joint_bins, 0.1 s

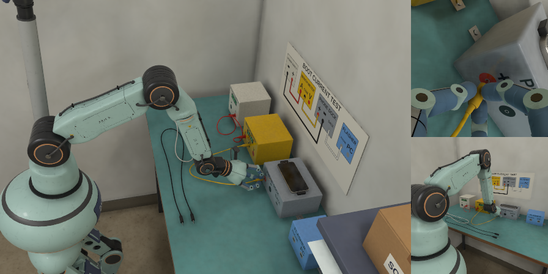R joints 2 52 104 -3 -41 61, 670 -20 44, 85 -1 -53, 26 -87 42, 9, tips 0 -12 145, 10 6 143, -12 6 146. Torso joints 291. Base. Camera 220 -968 1119, 19 74 -65, 97 -23 2

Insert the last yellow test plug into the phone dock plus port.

128 128 128 128 128 128 0 128 130 127 126 127 126 130 127 127 128 128 128 128
